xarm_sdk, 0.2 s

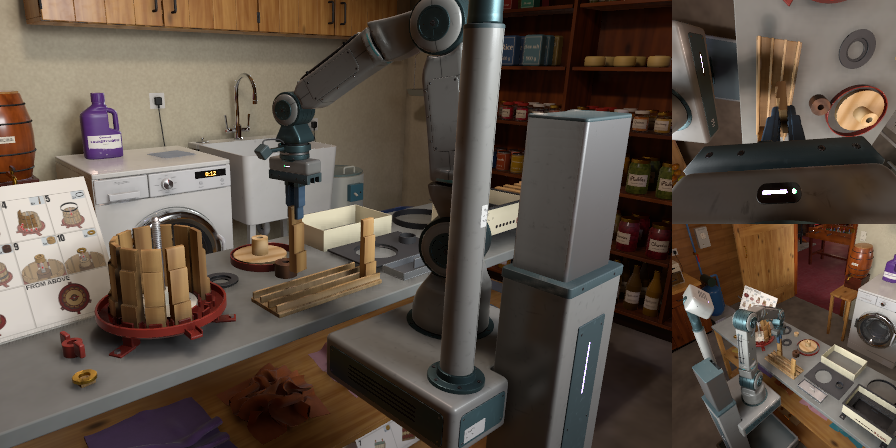R 404 120 954, 0 -1 -100, 97 23 0, 9. Base. Camera -539 772 1265, 74 -61 -28, -63 -78 1
arm.set_servo_cartesian([403.5, 120.3, 953.6, 180.0, 0.3, 103.4])
arm.set_gripper_position(73)
base.move(0.0, 0.0, 0.0)

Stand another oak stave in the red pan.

arm.set_servo_cartesian([397.4, 179.2, 957.4, 180.0, 0.1, 107.4])
arm.set_gripper_position(3)
